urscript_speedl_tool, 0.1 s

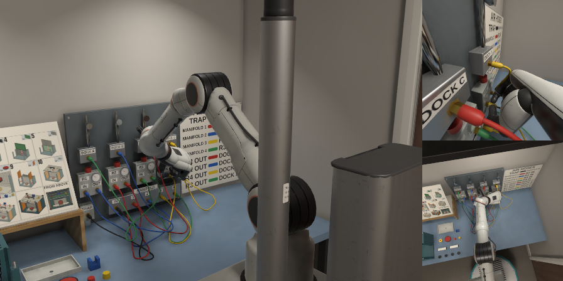R -172 555 1608, -28 84 46, 82 -5 57, 0, tips 22 53 155, 26 79 158, 9 63 90, -14 61 81, -31 59 73. Base. Camera 689, 0 25 97, 100 1 0

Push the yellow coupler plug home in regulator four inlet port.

speedl(in_tool([0.000, 0.000, 0.000, 0.00, 0.00, 0.00]), a=5)
rq_move(255)
set_thumb([-0.005, -0.071, 0.025])
set_index([-0.010, 0.075, 0.029])
set_middle([0.000, -0.003, 0.041])
set_ring([0.001, -0.008, 0.043])
set_little([0.002, -0.012, 0.045])
set_base([0.000, 0.000, 0.00])
